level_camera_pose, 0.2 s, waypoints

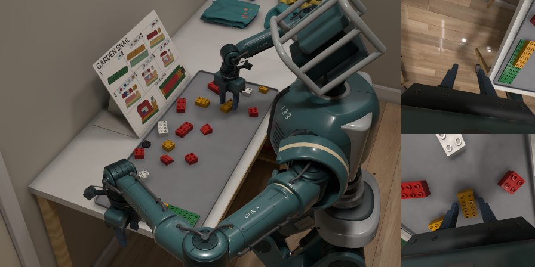R 98 1162 1519, 0 100 0, 77 0 -64, 46. L -188 1047 829, 0 100 -1, 42 1 91, 46. Base. Camera 1188, 0 65 76, 100 1 0
R524791630500600500577500436046 L453762457500600499542501591046 B500500500

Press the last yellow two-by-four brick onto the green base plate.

R524791630500600500577500436021
